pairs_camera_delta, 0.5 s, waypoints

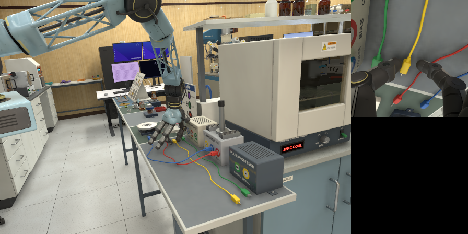R -6 114 1209, -1 92 39, -77 24 -59, 25, tips 0 -26 176, 30 124 157, 0 22 178, -30 125 157. Camera 1308, -8 -96 -27

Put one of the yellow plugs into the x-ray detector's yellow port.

position x=+4 y=+2 z=+3 rotation rx=+0.0 ry=+0.0 rz=+0.1 grip=-25 thumb thumb_x=+0 thumb_y=+7 thumb_z=+0 index index_x=+0 index_y=+0 index_z=+0 middle middle_x=+0 middle_y=-9 middle_z=+0 ring ring_x=+0 ring_y=+0 ring_z=+0
